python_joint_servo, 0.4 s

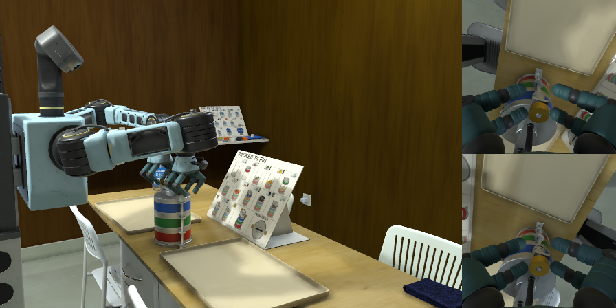R joints 102 31 -98 106 -81 86 56, 429 -70 177, 1 0 -100, -95 -32 0, 30, tips 19 -23 109, 19 23 109, -19 23 108, -19 -23 107. L joints 105 41 -101 113 -81 85 86, 423 120 176, 0 0 -100, 96 28 1, 30, tips 19 23 109, 19 -23 109, -19 -23 108, -19 23 109. Torso joints 628. Base. Camera -167 -1255 524, 54 83 -16, 84 -54 1
right.servo_j([1.789, 0.543, -1.710, 1.854, -1.407, 1.493, 0.971])
right.gripper.move(0.030)
right.move_thumb(0.019, -0.023, 0.109)
right.move_index(0.019, 0.023, 0.109)
right.move_middle(-0.019, 0.023, 0.108)
right.move_ring(-0.019, -0.023, 0.107)
left.servo_j([1.828, 0.715, -1.755, 1.964, -1.406, 1.486, 1.504])
left.gripper.move(0.030)
left.move_thumb(0.019, 0.023, 0.109)
left.move_index(0.019, -0.023, 0.109)
left.move_middle(-0.019, -0.023, 0.108)
left.move_ring(-0.019, 0.023, 0.109)
torso.move(0.628)
base.move(0.000, 0.000, 0.000)

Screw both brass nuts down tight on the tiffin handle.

right.servo_j([1.764, 0.519, -1.689, 1.806, -1.417, 1.508, 0.415])
right.move_middle(-0.019, 0.023, 0.109)
right.move_ring(-0.019, -0.023, 0.108)
left.servo_j([1.864, 0.710, -1.789, 1.994, -1.384, 1.462, 2.050])
left.gripper.move(0.031)
